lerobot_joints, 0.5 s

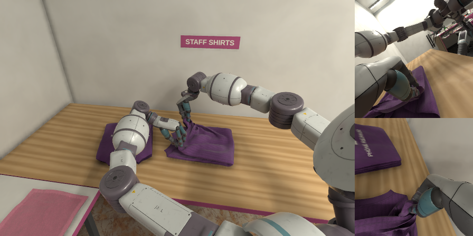R joints 132 0 -100 35 -83 68 -165, 1002 85 879, -25 -9 -96, 90 34 -26, 0, tips 21 48 154, 28 67 155, 6 61 153. L joints 113 38 -71 61 138 -99 -89, 803 193 878, -21 -37 -90, 41 80 -43, 0, tips 22 -44 154, 31 -66 156, 7 -64 155. Torso joints 275. Base. Camera -15 440 1573, 81 -24 -54, -29 -96 -2
{"right_j1.pos": 132.4, "right_j2.pos": 0.0, "right_j3.pos": -100.5, "right_j4.pos": 35.4, "right_j5.pos": -83.3, "right_j6.pos": 67.7, "right_j7.pos": -165.0, "right_grip.pos": 0, "right_thumb_x.pos": 20.9, "right_thumb_y.pos": 48.5, "right_thumb_z.pos": 153.9, "right_index_x.pos": 28.4, "right_index_y.pos": 66.7, "right_index_z.pos": 155.4, "right_middle_x.pos": 5.8, "right_middle_y.pos": 61.4, "right_middle_z.pos": 153.1, "left_j1.pos": 113.3, "left_j2.pos": 38.0, "left_j3.pos": -70.7, "left_j4.pos": 60.7, "left_j5.pos": 138.2, "left_j6.pos": -98.8, "left_j7.pos": -88.7, "left_grip.pos": 0, "left_thumb_x.pos": 22.0, "left_thumb_y.pos": -44.4, "left_thumb_z.pos": 154.2, "left_index_x.pos": 30.6, "left_index_y.pos": -65.6, "left_index_z.pos": 155.8, "left_middle_x.pos": 6.8, "left_middle_y.pos": -64.3, "left_middle_z.pos": 155.1, "t1.pos": 275.0, "forward.pos": 0.0, "left.pos": 0.0, "turn_left.pos": 0.0}

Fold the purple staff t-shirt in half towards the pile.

{"right_j1.pos": 131.9, "right_j2.pos": -0.5, "right_j3.pos": -100.5, "right_j4.pos": 34.5, "right_j5.pos": -83.3, "right_j6.pos": 67.5, "right_j7.pos": -165.3, "right_grip.pos": 0, "right_thumb_x.pos": 25.7, "right_thumb_y.pos": 86.3, "right_thumb_z.pos": 136.6, "right_index_x.pos": 28.9, "right_index_y.pos": 41.1, "right_index_z.pos": 143.4, "right_middle_x.pos": 6.6, "right_middle_y.pos": 53.1, "right_middle_z.pos": 148.6, "left_j1.pos": 112.9, "left_j2.pos": 37.8, "left_j3.pos": -70.5, "left_j4.pos": 60.1, "left_j5.pos": 137.7, "left_j6.pos": -99.0, "left_j7.pos": -89.3, "left_grip.pos": 0, "left_thumb_x.pos": 25.2, "left_thumb_y.pos": -81.3, "left_thumb_z.pos": 138.2, "left_index_x.pos": 28.1, "left_index_y.pos": -38.8, "left_index_z.pos": 143.5, "left_middle_x.pos": 7.0, "left_middle_y.pos": -51.9, "left_middle_z.pos": 148.7, "t1.pos": 275.5, "forward.pos": 0.0, "left.pos": 0.0, "turn_left.pos": 0.0}
